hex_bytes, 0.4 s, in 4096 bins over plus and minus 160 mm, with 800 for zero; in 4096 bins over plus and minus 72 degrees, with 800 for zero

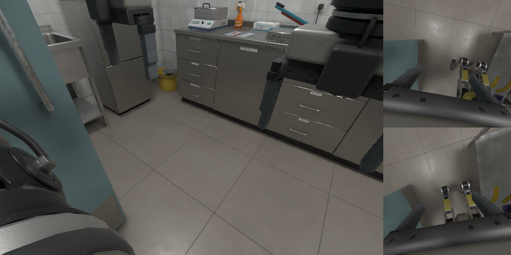R 153 148 174, 0 100 0, 76 0 -65, 110. L -116 112 346, 0 100 0, 76 0 -65, 110. Base. Head 40 37. Camera 414, 0 61 79, 100 0 0

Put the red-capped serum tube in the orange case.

8008008008008008000008008008008008008000008838007F0800800
